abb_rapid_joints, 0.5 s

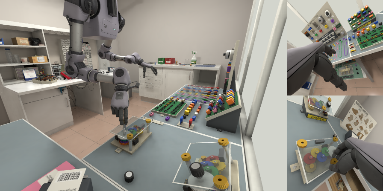R joints -22 -3 106 -40 -75 80, 290 -356 87, 0 -1 -100, 27 -96 0, 23, tips 15 27 125, 22 65 125, 5 66 125, -12 43 56, -28 40 51. L joints -46 20 133 -4 -36 23, 290 321 190, 24 0 -97, -97 0 -24, 96, tips 15 12 123, 26 -105 124, 5 -106 125, -16 -106 122, -40 -102 103. Torso joints 575. Base. Camera 503 -867 391, -22 92 -31, 97 22 -1
T_ROB_R: MoveAbsJ [-21.8,-2.8,105.7,-39.6,-75.4,80.1], vmax, fine, tool0;
T_ROB_R: g_MoveTo 22.7;
T_ROB_R: Set_thumb [14.6,27.4,124.7];
T_ROB_R: Set_index [22.0,64.5,124.9];
T_ROB_R: Set_middle [5.0,65.6,125.2];
T_ROB_R: Set_ring [-11.8,42.7,55.6];
T_ROB_R: Set_little [-27.7,39.8,50.6];
T_ROB_L: MoveAbsJ [-46.3,20.4,132.6,-4.0,-35.9,23.3], vmax, fine, tool0;
T_ROB_L: g_MoveTo 96.0;
T_ROB_L: Set_thumb [15.0,12.0,123.1];
T_ROB_L: Set_index [25.9,-105.4,124.4];
T_ROB_L: Set_middle [5.0,-106.2,125.3];
T_ROB_L: Set_ring [-16.1,-106.3,121.7];
T_ROB_L: Set_little [-39.7,-102.0,103.2];
Set_torso [575.0];
Set_base [0.0,0.0,0.0];

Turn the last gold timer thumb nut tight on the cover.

T_ROB_R: MoveAbsJ [-34.7,15.1,115.5,-4.2,-46.2,27.5], vmax, fine, tool0;
T_ROB_R: g_MoveTo 26.7;
T_ROB_R: Set_thumb [14.3,25.7,123.6];
T_ROB_R: Set_index [22.0,66.9,124.7];
T_ROB_R: Set_middle [5.0,68.3,125.1];
T_ROB_R: Set_ring [-11.7,42.7,55.5];
T_ROB_R: Set_little [-27.5,39.9,50.5];
T_ROB_L: MoveAbsJ [-46.2,20.2,132.6,-4.0,-36.0,23.1], vmax, fine, tool0;
